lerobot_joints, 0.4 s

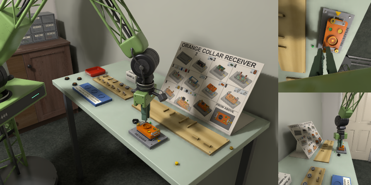R joints -3 39 108 0 32 -170, 819 41 871, 0 0 -100, -11 -99 0, 10. Torso joints 589. Camera 1069 -729 1410, -30 84 -46, 94 33 -1
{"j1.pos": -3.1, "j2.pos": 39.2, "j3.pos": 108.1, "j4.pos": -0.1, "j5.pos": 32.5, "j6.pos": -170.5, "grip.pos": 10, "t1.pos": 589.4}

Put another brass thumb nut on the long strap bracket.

{"j1.pos": -3.1, "j2.pos": 39.9, "j3.pos": 108.3, "j4.pos": -0.1, "j5.pos": 31.6, "j6.pos": -170.5, "grip.pos": 0, "t1.pos": 589.4}
